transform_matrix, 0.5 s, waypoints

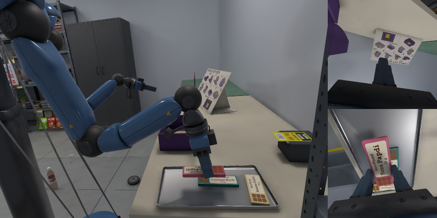R 483 -436 879, 18 -10 -98, 50 87 0, 45. L 577 246 1014, 92 -12 -38, 13 99 0, 0. Base. Camera 198 -853 1222, 35 89 -28, 92 -39 -9
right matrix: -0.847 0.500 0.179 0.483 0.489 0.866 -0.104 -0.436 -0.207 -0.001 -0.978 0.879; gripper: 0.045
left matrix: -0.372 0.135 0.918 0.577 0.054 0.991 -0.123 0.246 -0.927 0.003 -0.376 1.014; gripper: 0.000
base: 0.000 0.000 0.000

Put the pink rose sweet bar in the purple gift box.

right matrix: -0.814 0.518 0.263 0.476 0.507 0.854 -0.115 -0.251 -0.284 0.040 -0.958 0.923; gripper: 0.041
left matrix: -0.372 0.135 0.918 0.577 0.054 0.991 -0.124 0.246 -0.927 0.003 -0.376 1.014
